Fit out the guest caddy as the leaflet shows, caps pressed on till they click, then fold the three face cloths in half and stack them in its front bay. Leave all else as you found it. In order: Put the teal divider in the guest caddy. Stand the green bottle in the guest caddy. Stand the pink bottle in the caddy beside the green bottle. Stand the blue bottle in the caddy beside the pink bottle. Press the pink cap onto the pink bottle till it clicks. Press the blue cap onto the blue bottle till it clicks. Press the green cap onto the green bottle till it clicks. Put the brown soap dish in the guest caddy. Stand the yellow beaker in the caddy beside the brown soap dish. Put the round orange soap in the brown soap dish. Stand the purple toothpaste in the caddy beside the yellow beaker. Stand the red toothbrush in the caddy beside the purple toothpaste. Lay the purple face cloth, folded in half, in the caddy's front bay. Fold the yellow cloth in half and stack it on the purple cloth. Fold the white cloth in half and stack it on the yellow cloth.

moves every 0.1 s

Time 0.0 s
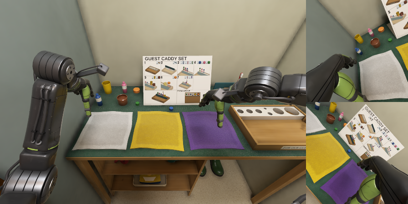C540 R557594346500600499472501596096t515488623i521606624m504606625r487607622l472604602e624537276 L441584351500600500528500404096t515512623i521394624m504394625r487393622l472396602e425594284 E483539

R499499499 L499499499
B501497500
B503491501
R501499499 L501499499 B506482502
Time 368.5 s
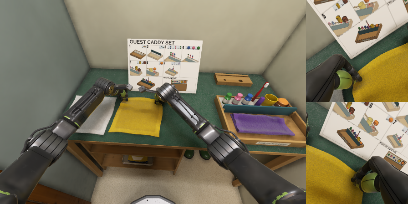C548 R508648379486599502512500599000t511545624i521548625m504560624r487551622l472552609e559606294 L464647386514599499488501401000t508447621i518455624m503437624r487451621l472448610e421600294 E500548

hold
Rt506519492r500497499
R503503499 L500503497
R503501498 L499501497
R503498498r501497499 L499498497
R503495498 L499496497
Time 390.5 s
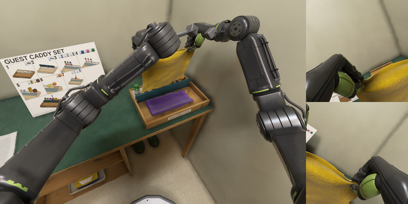C548 R540573395469589533460456580002t515530624i521548625m504546625r488547621l472549609e588581301 L498569376493589546540544420002t516471624i523455624m504453626r487453622l472451609e449576310 E500548

hold
hold
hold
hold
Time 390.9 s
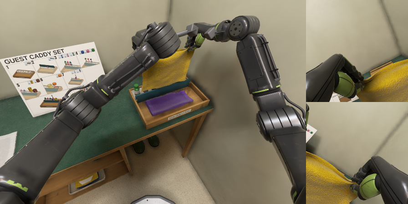C548 R540573395469589533460456580002t515530624i521548625m504546625r488547621l472549609e588581301 L498569376493589546540544420002t516471624i523455624m504453626r487453622l472451609e449576310 E500548

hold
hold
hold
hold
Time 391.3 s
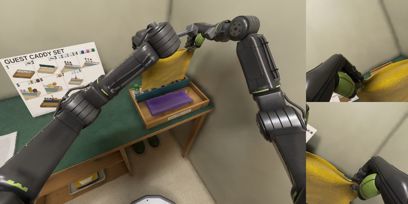C548 R540573395469589533460456580002t515530624i521548625m504546625r488547621l472549609e588581301 L498569376493589546540544420002t516471624i523455624m504453626r487453622l472451609e449576310 E500548

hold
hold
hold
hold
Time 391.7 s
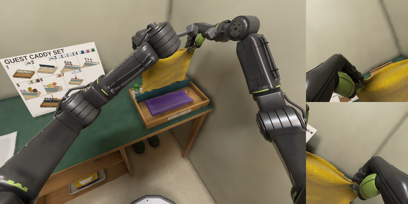C548 R540573395469589533460456580002t515530624i521548625m504546625r488547621l472549609e588581301 L498569376493589546540544420002t516471624i523455624m504453626r487453622l472451609e449576310 E500548

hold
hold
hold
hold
